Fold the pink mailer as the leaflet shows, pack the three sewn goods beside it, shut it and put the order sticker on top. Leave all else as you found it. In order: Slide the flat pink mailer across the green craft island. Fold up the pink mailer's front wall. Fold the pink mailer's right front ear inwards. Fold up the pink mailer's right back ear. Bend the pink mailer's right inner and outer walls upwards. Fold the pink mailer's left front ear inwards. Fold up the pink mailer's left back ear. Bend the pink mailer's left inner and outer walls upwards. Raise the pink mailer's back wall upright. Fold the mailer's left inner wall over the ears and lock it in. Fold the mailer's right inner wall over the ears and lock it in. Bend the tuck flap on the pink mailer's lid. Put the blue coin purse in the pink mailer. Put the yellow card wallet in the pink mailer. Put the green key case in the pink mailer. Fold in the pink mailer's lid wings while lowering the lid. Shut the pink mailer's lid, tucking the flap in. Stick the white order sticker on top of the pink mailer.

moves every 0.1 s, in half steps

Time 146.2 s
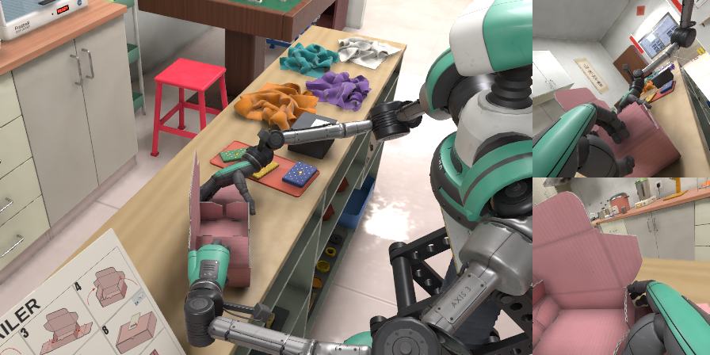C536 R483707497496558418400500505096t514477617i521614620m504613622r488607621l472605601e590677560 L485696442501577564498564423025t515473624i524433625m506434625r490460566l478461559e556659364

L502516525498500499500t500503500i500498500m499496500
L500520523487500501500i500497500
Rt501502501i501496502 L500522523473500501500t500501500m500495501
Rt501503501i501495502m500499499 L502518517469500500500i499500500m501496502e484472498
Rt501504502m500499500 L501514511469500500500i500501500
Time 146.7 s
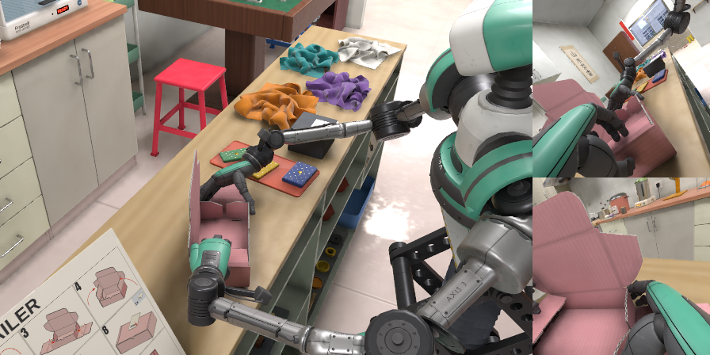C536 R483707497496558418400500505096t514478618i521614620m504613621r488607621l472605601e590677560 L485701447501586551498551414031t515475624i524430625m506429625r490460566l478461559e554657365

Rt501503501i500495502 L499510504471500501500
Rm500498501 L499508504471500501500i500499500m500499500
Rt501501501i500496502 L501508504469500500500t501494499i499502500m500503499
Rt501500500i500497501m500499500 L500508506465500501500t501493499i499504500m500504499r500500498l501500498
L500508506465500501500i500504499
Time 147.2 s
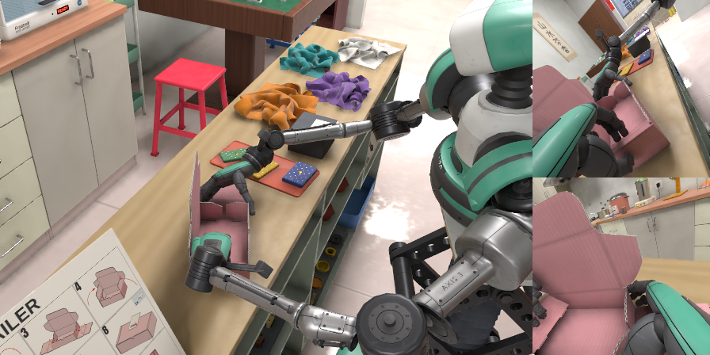C536 R483707497496558418400500505096t514478618i521614620m504612622r488607621l472605601e590677560 L485703447501597525498525403024t516470624i523431625m506431625r490460565l479461558e550651366

Rt501500500 L500508506465500501500t500496499i500504499m500503499r500500497l500500498
Rm500501500 L498510506465500501500m500503499r500499498l500499498
Rt500502501i500497502m500499501 L498512508463500501500i500502500m500501500e473468526
Ri500496502m500499500 L499516510462500502500t500499500i500501500r500500501l501500500e471470532
Rm500499500 L501520511462500502500t500501500i500499500m500498500l500501501e471474538
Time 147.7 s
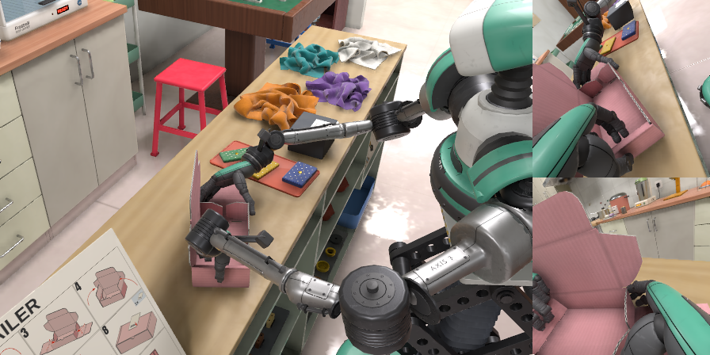C536 R483707497496558418400500505096t514478618i521614620m504612622r488607621l472605601e590677560 L485706448500600494498494400022t516470623i524433625m506433624r490460563l479460557e543643372

Rt501500500i500497501 L501520511465500501500t500502500i500498500m500497500
L500516506471500501500t500497500i500501500m500501500r500500503l500501503
Rm500501500 L499510502481500501500t501483495i499509498m499509498r500499500l500500501
L499506496t503471489i498515496m499515495r500500497l501499498
L500502492t503467486i498516495m499516494r500500497
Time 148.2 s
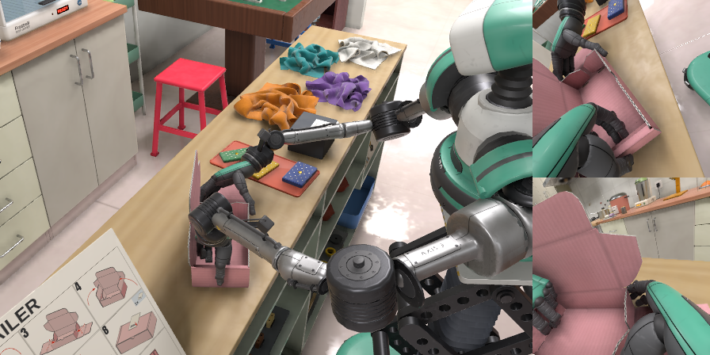C536 R483707497496558418400500505096t515477617i521614620m504613622r488607621l472605601e590677560 L485709448499597476498476403022t515470623i523434624m506433624r490459563l479461558e539640379

L501502490r500500497
L500502494i499513496m500512495r500500497l500500498
L500502494t504472487m500508497r500499498l500500498
Lm500508498r500499498l500500498
L501500496504500499500t503473488i499509498r499499498l500499498
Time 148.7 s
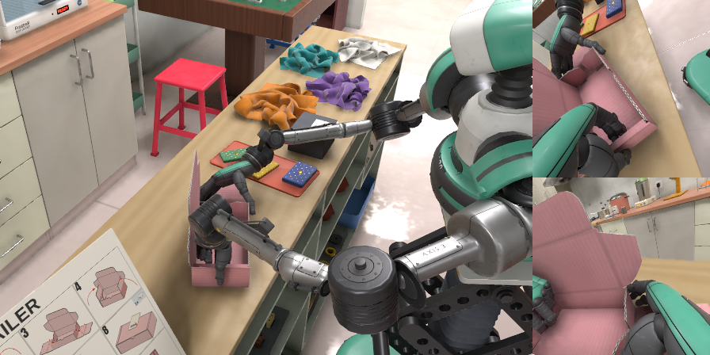C536 R483707497496558418400500505096t515477617i522614620m504613622r488607621l472605601e590677560 L485709447499597475498475403005t516462622i523442623m506442622r490457559l479460554e540640378

Lt503473487i498510497m499509497r499499498l500499498
L501500498504500499500t503473487i498512496m499511496r500500498l500499498
L500500500504498499500i498513495r500500498
L500500500504498499500
hold
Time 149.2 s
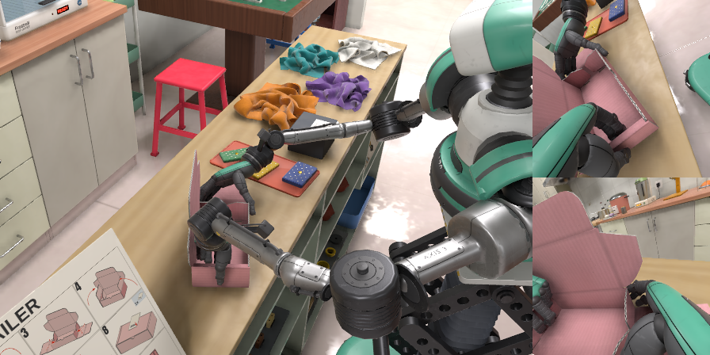C536 R483707497496558418400500505096t515477617i521614620m504613622r488607621l472605601e590677560 L485709446500598479499479402005t515461622i523441624m505442623r490457556l478459551e540641376

hold
hold
L501502498513500499500t502479491i498510497m500508497l500499499
L501502496523500500500t502483494i499507498m500506498
L502506492529500499500t501486495i499506498m500504498
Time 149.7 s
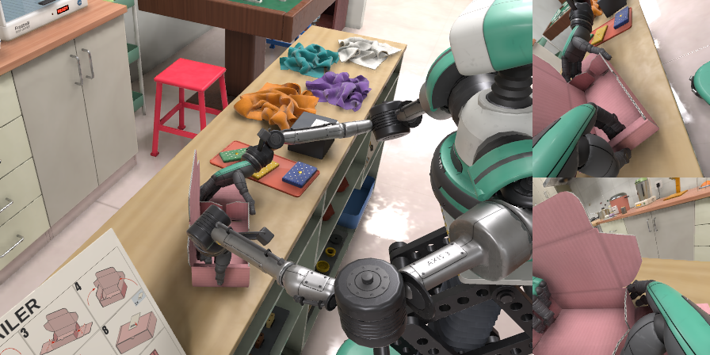C536 R483707497496558418400500505096t515477617i521614620m504613622r488607621l472605601e590677560 L485709447499599489498489401005t515461623i523441624m506442624r490456556l478458551e542643374

L500508492527500499500t501488496i499505498m500503499
L500508494519500499500t501489496i499503499m500502499
Lt501490497m500501500
Lt500491497i500501500
Lm501500500
